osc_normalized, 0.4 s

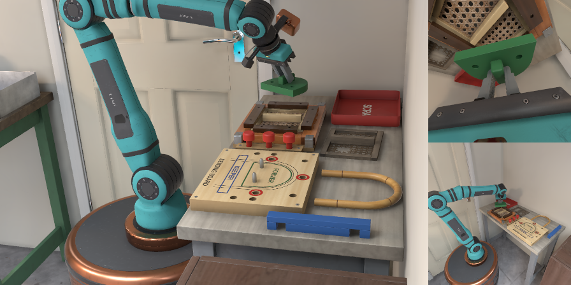R 464 148 127, 18 48 -86, -93 36 1, 20. Camera 1065 -1376 608, -46 80 -38, 88 47 -7

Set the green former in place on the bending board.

[0.161, -0.655, 0.003, -0.007, -0.008, -0.426, 0.98]
